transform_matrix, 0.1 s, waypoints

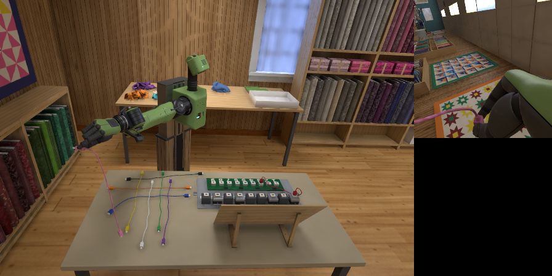R 325 -851 1366, -26 -85 -46, 51 -53 68, 3, tips 15 33 124, 16 57 126, 7 45 63, -10 43 56. Base. Camera 1063 -1165 1801, -53 71 -47, 78 62 6
matrix: 0.818 0.513 -0.259 0.325 0.063 -0.528 -0.847 -0.851 -0.572 0.677 -0.464 1.366; gripper: 0.003; thumb: 0.015 0.033 0.124; index: 0.016 0.057 0.126; middle: 0.007 0.045 0.063; ring: -0.010 0.043 0.056
base: 0.000 0.000 0.000

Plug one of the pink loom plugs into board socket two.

matrix: 0.818 0.513 -0.260 0.325 0.065 -0.531 -0.845 -0.852 -0.571 0.675 -0.467 1.365; gripper: 0.000; thumb: 0.016 0.046 0.120; index: 0.018 0.045 0.121; middle: 0.007 0.045 0.064
